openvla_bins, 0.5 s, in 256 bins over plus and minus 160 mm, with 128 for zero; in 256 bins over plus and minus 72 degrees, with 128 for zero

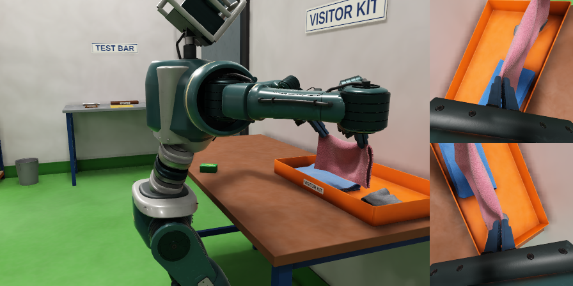R 448 0 1089, 38 69 61, 87 -49 1, 4. L 386 -35 1274, 59 80 -1, -75 55 -36, 4. Base. Camera 434, -1 -98 -20

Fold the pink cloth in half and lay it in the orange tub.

214 130 108 132 139 109 0 214 131 105 133 123 107 0 128 128 128
